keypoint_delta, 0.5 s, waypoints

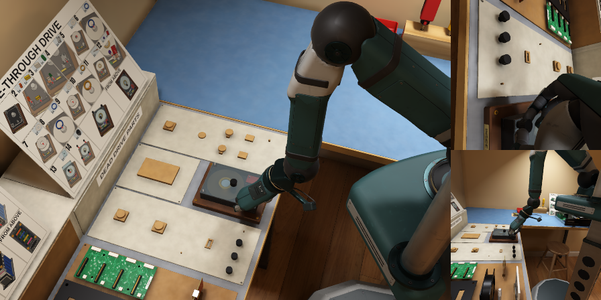R 68 1101 700, 4 90 43, -93 19 -30, 5, tips 18 32 106, 18 59 108, 6 44 74. Base. Camera 1145, 0 79 62, 100 0 0

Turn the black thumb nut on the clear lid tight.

R489495520525513451532511462t502520489i504482488m500500495 B500500500
